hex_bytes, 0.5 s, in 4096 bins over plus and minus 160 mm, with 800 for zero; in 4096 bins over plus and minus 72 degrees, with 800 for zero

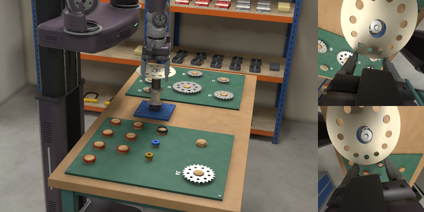R 10 624 1585, 0 100 0, 100 0 -6, 75. L 18 626 1743, 1 100 2, -100 1 4, 74. Base. Camera 793, 2 42 91, 100 -4 0

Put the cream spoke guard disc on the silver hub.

7F18099067FA80A7FC3BE8057F39028087FE7FE3BE800800800
